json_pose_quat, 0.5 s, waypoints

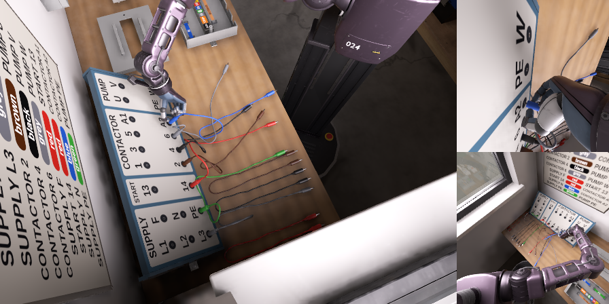R 399 -468 69, 76 26 -60, -65 37 -67, 7, tips 15 25 91, 15 54 91, 6 37 62, -8 34 55, -18 33 50. Base. Camera 750 -200 958, -33 -7 -94, -32 95 4
{"arm": {"position": [0.399, -0.468, 0.069], "rotation": [0.425, -0.543, 0.710, -0.143], "gripper": 0.007, "thumb": [0.015, 0.025, 0.091], "index": [0.015, 0.054, 0.091], "middle": [0.006, 0.037, 0.062], "ring": [-0.008, 0.034, 0.055], "little": [-0.018, 0.033, 0.050]}, "base": [0.000, 0.000, 0.000]}

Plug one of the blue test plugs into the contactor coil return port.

{"arm": {"position": [0.395, -0.454, 0.076], "rotation": [0.472, -0.557, 0.674, -0.116], "gripper": 0.008, "middle": [0.005, 0.037, 0.065], "ring": [-0.008, 0.034, 0.056]}}
